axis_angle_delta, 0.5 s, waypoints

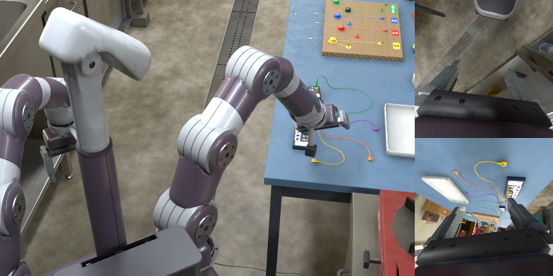R 272 -694 129, 33 -60 -73, 60 73 -33, 94. L 410 -57 150, 0 0 -100, 0 100 0, 94. Camera -773 171 1216, 68 -34 -65, -46 -89 -2

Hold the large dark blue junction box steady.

right position: 6.7 1.5 1.2; rotation: 0.32 -0.94 0.13 22.0
left position: 0.0 0.0 0.0; rotation: -0.74 -0.67 0.02 0.1
